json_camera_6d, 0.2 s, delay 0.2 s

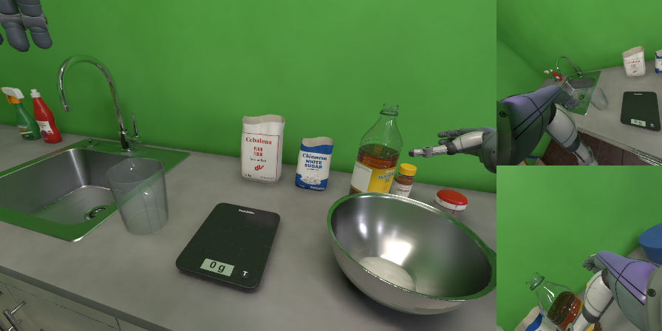R 370 -43 502, -55 1 84, 81 -27 53, 96, tips 15 -24 117, 21 117 117, 4 118 118, -13 118 115. L -162 -91 165, 0 89 45, 45 41 -79, 96, tips 15 12 123, 21 -106 124, 4 -106 125, -13 -107 122. Camera 1308, 0 -89 -45
{"right": {"position": [0.370, -0.043, 0.502], "rotation": [-0.232, -0.963, -0.140, 0.805, -0.271, 0.528], "gripper": 0.096, "thumb": [0.015, -0.024, 0.117], "index": [0.021, 0.117, 0.117], "middle": [0.004, 0.118, 0.118], "ring": [-0.013, 0.118, 0.115]}, "left": {"position": [-0.162, -0.091, 0.165], "rotation": [0.891, -0.206, 0.404, 0.454, 0.405, -0.794], "gripper": 0.096, "thumb": [0.015, 0.012, 0.123], "index": [0.021, -0.106, 0.124], "middle": [0.004, -0.106, 0.125], "ring": [-0.013, -0.107, 0.122]}}

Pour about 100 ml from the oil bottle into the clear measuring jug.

{"right": {"position": [0.350, -0.024, 0.545], "rotation": [-0.232, -0.963, -0.139, 0.805, -0.271, 0.527], "gripper": 0.096, "thumb": [0.015, -0.003, 0.123], "index": [0.021, 0.106, 0.122], "middle": [0.004, 0.111, 0.121], "ring": [-0.013, 0.115, 0.118]}, "left": {"position": [-0.162, -0.091, 0.165], "rotation": [0.891, -0.206, 0.404, 0.454, 0.405, -0.794], "gripper": 0.096, "thumb": [0.015, 0.012, 0.123], "index": [0.021, -0.106, 0.124], "middle": [0.004, -0.106, 0.125], "ring": [-0.013, -0.107, 0.122]}}
